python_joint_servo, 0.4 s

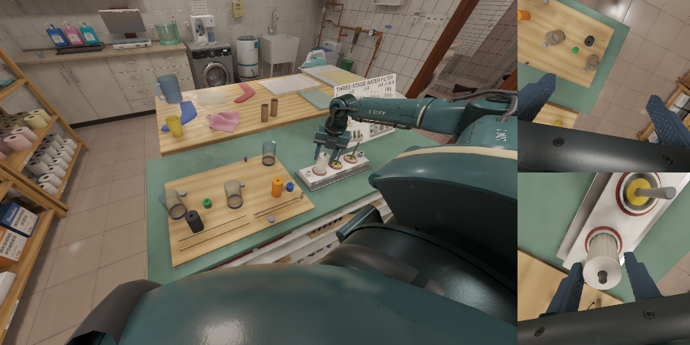R joints 88 86 -104 88 -89 74 56, 378 -547 111, 0 1 -100, -82 -58 -1, 48. L joints 150 3 -120 56 151 -107 47, 416 28 569, 0 0 -100, 0 100 0, 110. Torso joints 493. Base. Head -34 46. Camera 96 -46 562, 57 -39 -72, -57 -82 0
right.servo_j([1.537, 1.506, -1.817, 1.534, -1.551, 1.288, 0.977])
right.gripper.move(0.048)
left.servo_j([2.611, 0.047, -2.093, 0.981, 2.641, -1.873, 0.815])
left.gripper.move(0.110)
torso.move(0.493)
base.move(0.000, 0.000, 0.000)
head.move(-0.601, 0.800)

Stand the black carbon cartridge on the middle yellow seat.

right.servo_j([1.602, 1.525, -1.718, 1.672, -1.569, 1.452, 1.013])
left.servo_j([2.611, 0.047, -2.093, 0.980, 2.640, -1.874, 0.814])
head.move(-0.598, 0.797)
